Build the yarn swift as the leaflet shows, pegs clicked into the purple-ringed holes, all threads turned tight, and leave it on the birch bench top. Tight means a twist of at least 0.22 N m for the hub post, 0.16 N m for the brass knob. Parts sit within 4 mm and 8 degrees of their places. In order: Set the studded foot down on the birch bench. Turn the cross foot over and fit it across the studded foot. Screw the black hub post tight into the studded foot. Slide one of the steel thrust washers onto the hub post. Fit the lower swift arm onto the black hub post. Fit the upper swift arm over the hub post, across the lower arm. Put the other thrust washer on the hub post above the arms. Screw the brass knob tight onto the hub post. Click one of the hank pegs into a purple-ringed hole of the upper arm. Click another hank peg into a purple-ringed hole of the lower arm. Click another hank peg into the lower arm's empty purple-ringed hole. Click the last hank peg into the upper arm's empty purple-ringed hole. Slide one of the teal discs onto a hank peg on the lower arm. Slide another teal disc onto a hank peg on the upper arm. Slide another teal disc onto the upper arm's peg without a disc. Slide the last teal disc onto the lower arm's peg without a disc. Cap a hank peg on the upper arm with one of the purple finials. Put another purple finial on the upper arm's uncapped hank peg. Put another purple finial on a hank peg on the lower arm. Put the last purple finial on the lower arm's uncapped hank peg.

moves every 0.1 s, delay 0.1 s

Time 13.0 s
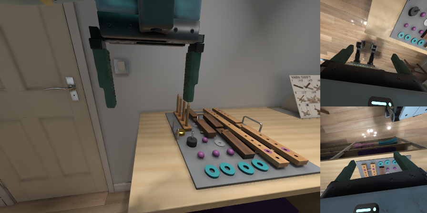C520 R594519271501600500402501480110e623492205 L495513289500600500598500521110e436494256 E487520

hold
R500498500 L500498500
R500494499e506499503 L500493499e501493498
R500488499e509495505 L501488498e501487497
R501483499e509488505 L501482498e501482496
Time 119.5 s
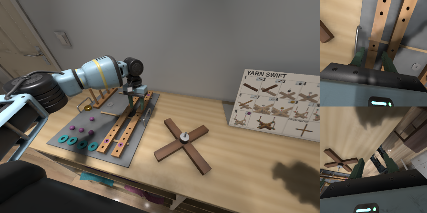C543 R610566269471594484548500412056e639540206 L467601355496598483403500526050e414544312 E514543

L498525496
L498522496
L499521496
L500518497
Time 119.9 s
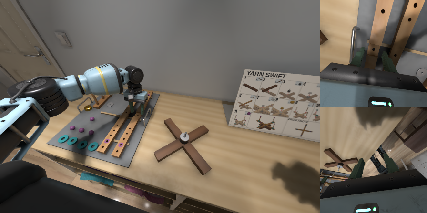C543 R610567269471594484548500412056e639540206 L467611353496598483403500526050e413548311 E514543

L500510498
hold
hold
L500500500500500500460
L500500500500500500460
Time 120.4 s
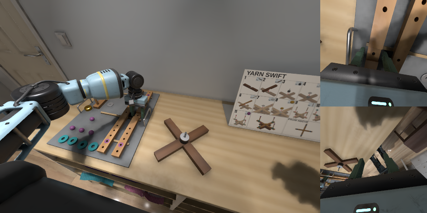C543 R610567269471594484548500412056e639540206 L467616353496598483403500526050e412551311 E514543

L500500500500500500460
L500500500500500500464
hold
hold
L500485500
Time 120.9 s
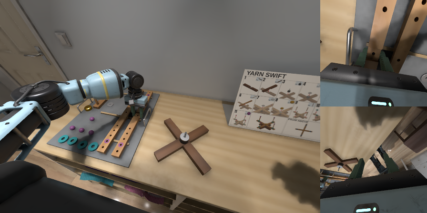C543 R610567269471594484548500412056e639540206 L467616353496598483403500526036e412551311 E514543

L503469499500499500500
L512456493500494500500e502478502
L522454485500489500500e506477503
L531455480500487500500e510479503
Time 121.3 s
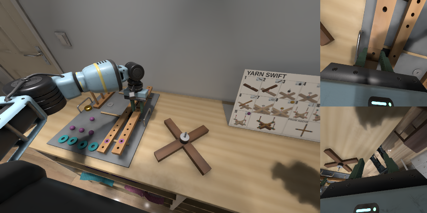C543 R610567269471594484548500412056e639540206 L472600350497599483401500517036e413543312 E514543

L536459476500485500500e515482504
L542471473500484500500e519487504
L547484470500483500500e523491504
L550497468499483500500e526497504
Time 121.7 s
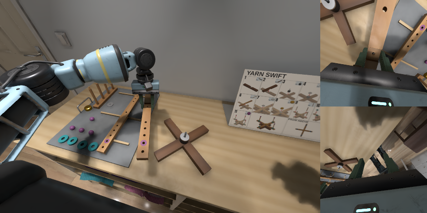C543 R610567269471594484548500412056e639540206 L489587338501599483400499493036e420537313 E514543

L550504468500483500500e529500504
L550510468500484500500e530504503
L549511468500485499500e532505502
L549512468500485499500e535506501
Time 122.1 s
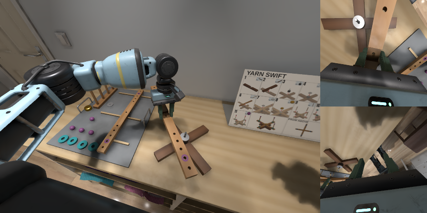C543 R610567269471594484548500412056e639540206 L508590326504599484404499471036e430537314 E514543

L546511470500486499500e534503499
L535508477500490500500
L523504485500493500500
L511503493
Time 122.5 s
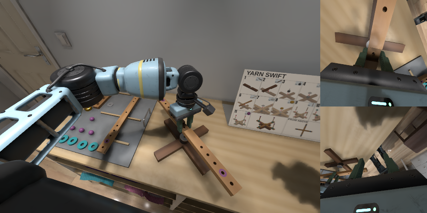C543 R610567269471594484548500412056e639540206 L525594314507599485411499454036e444539314 E514543

hold
hold
L500499500
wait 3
L500505501500499499500
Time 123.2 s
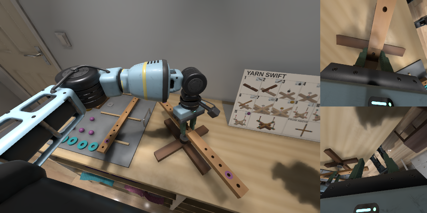C543 R610567269471594484548500412056e639540206 L527594313507599485412500453036e447540313 E514543

L499510501500498499500
L499511501
L500508501500499500500
L500504500
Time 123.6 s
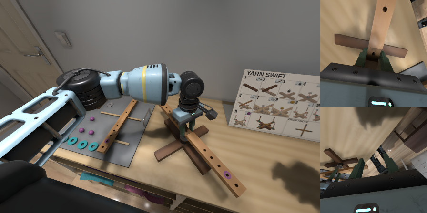C543 R610567269471594484548500412056e639540206 L527599314509599485413500451036e446542313 E514543

hold
hold
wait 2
L500503500
L500506500
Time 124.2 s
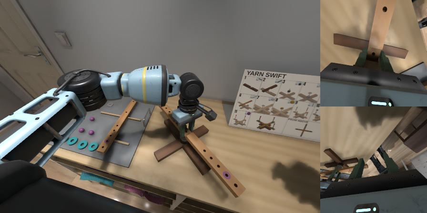C543 R610567269471594484548500412056e639540206 L527599314509599485413500451036e446542313 E514543

L500507500
L500506500
hold
hold
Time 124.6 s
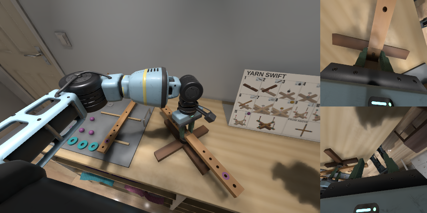C543 R610567269471594484548500412056e639540206 L527601314509599486413500451036e446544314 E514543

hold
L500503500502500499500
L500502500503500498500
L500502500503500500500
L500501500501500504500
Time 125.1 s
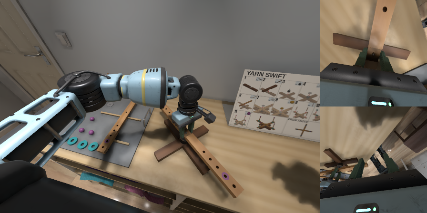C543 R610567269471594484548500412056e639540206 L527601314510599488413503451036e445543314 E514543

L500501500499500505500
L500500500497500504500
L500499500495500501500
L500499500495500499500
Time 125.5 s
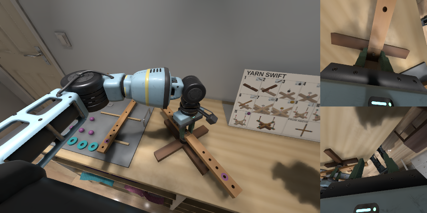C543 R610567269471594484548500412056e639540206 L527602314504599486413497451036e448543313 E514543

L500499500497500497500
L500499500499500495500
L500499500501500495500
L500499499503500496500e491497501
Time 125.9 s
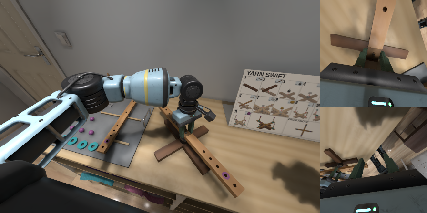C543 R610567269471594484548500412056e639540206 L527601314510598482413500451036e445545314 E514543

L500500500504499498500
L500500500504500501500
L500500500501500503500
L500501499498500503500
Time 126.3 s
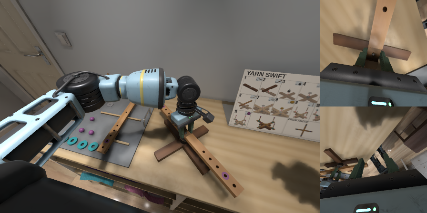C543 R610567269471594484548500412056e639540206 L527602314511599487413503451036e445543314 E514543

L500501500498500502500
hold
hold
L500504500
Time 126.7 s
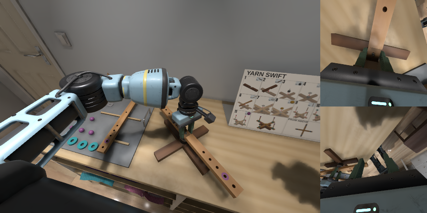C543 R610567269471594484548500412056e639540206 L527602314508599485413500451036e446544313 E514543

L500510500
L500512500
L500510500
L500506500
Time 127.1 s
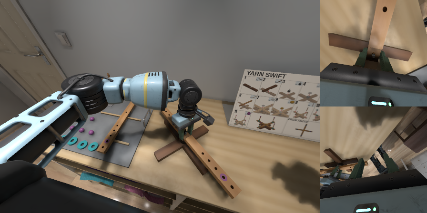C543 R610567269471594484548500412056e639540206 L527606314508599485413500451036e446546313 E514543

hold
hold
L500501500500500500514
hold
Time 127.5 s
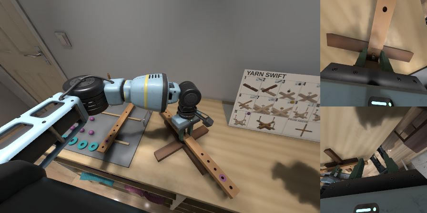C543 R610567269471594484548500412056e639540206 L527607314508599485413500451040e446547313 E514543

hold
hold
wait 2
L498485503
L493472508500497500500e491482501
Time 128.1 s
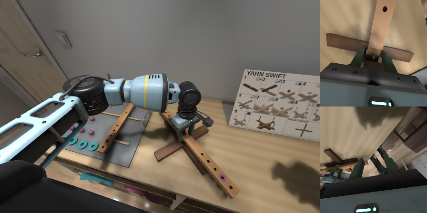C543 R610567269471594484548500412056e639540206 L527605314508599485413500451050e446546313 E514543

L479474517501483501500
L465485525502468502500
L456491531502459502500
L454493533502457502500e456490498
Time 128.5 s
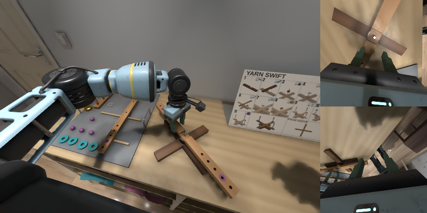C543 R610567269471594484548500412056e639540206 L516597322510599491433500426050e437541314 E514543

L453495532501457502500e460489496
L453496532500458503500
L452498533500457503500
L453501532500457503500
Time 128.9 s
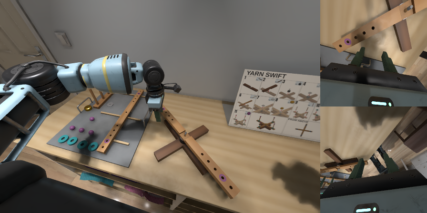C543 R610567269471594484548500412056e639540206 L493595338510600500499500400050e416537312 E514543

L453504531499457503500e475498493
L452505531499457503500e478498493
L453507531499458503500e482501494
L453509531498458502500e485503495
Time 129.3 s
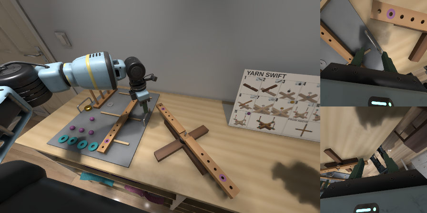C543 R610567269471594484548500412056e639540206 L473597352504600503559500419050e406537309 E514543

L454510530498458502500e487504495
L456509529498460502500e492504497
L464508523498467501500
L475506515499477500500
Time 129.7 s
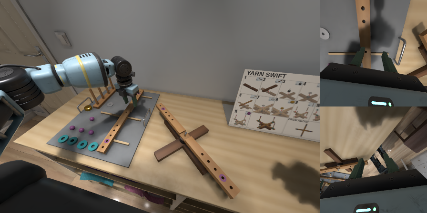C543 R610567269471594484548500412056e639540206 L455601364500600501594500465050e402538308 E514543

L488503508500488500500
hold
L500500500
hold
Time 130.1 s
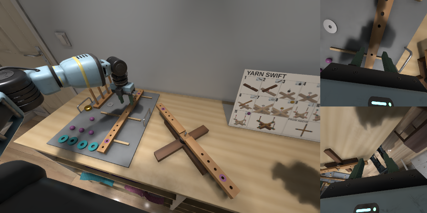C543 R610567269471594484548500412056e639540206 L452602366500600500597500475050e401539308 E514543

L500500500
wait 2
L501510500499501501500
L501521500498501501500
L500525500
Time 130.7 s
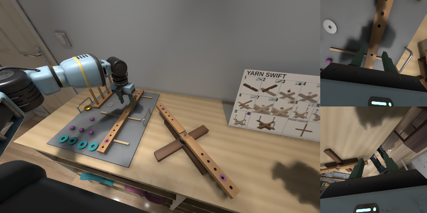C543 R610567269471594484548500412056e639540206 L452603366500600500597500475050e402540308 E514543

L500522500
L500520500
L500517500
L500511500
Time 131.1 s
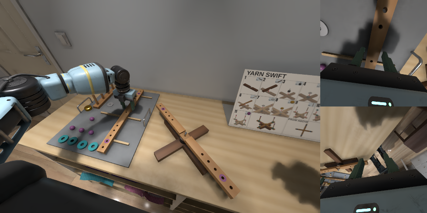C543 R610567269471594484548500412056e639540206 L452614366499600499597500474050e403546309 E514543

Le501499501
hold
hold
hold
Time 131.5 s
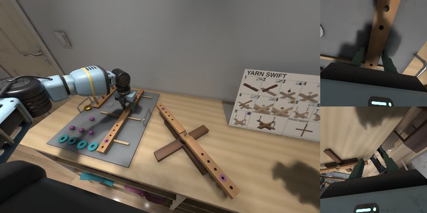C543 R610566268471594484548500412056e639540206 L452616366499600499597500474050e404545309 E514543

L500500500500500500460
L500500500500500500460
L500500500500500500460
L500500500500500500490
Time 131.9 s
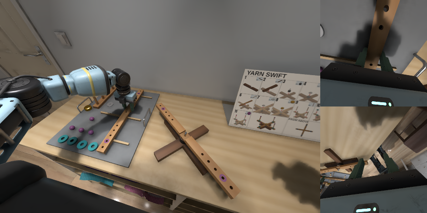C543 R610566269471594484548500412056e639540206 L452616366499600499597500474036e403545309 E514543

L500500500500500500490
L500500500500500500490
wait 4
L500486500
L503473498500501500500
L517469491500504500500
L531475482500508500500e508487503
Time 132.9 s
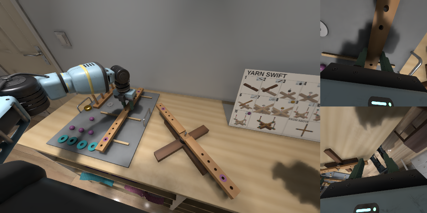C543 R610566269471594484548500412056e639540206 L453609365499600499596500473036e403542308 E514543

L542479476500511500500e514486505
L545481474500513500500e518487506
L546484473499513500500
L546484474499513500500
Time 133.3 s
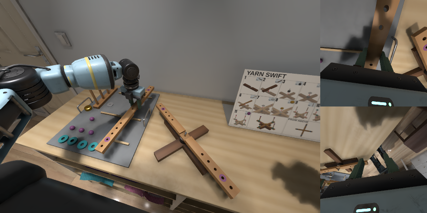C543 R610567269471594484548500412056e639540206 L470600355499600500590501457036e410537311 E514543

L546484473500513500500
L546483473500512500500e527490505
L546483474500512500500e532489505
L546485474500513500500e534491504
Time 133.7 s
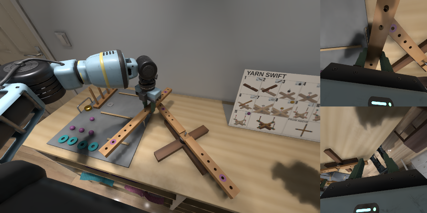C543 R610567269471594484548500412056e639540206 L488594345499600500582500443036e419534312 E514543

L547489473499513500500e534494502
L547493473499513500500e537496501
L547500472500513500500e539501500
L547506472500513500500e540503498
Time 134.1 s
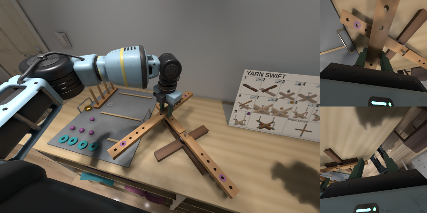C543 R610567269471594484548500412056e639540206 L508590333499600499569500428036e434531314 E514543

L546509474500513499500e540503496
L543514475500513500500
L533514481500510500500
L523511487500506500500
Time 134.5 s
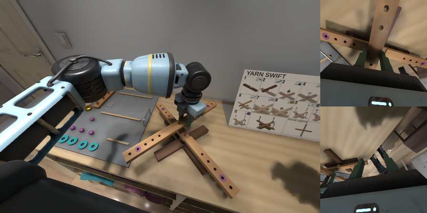C543 R610567269471594484548500412056e639540206 L527594322499600500554500416036e452534312 E514543

L510505494500503499500
hold
hold
L500500500
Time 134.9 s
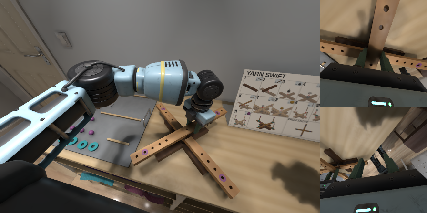C543 R610567269471594484548500412056e639540206 L534597318500600500549500413036e457536311 E514543

hold
hold
hold
L500504501499499502500
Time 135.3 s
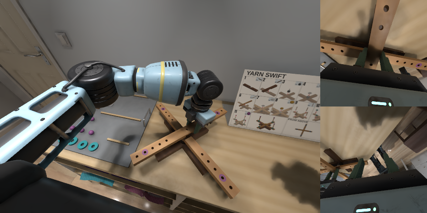C543 R610567269471594484548500412056e639540206 L534597318500600500549500413036e457536311 E514543

L501510501
L501511500499499502500
L500507500
L500503500
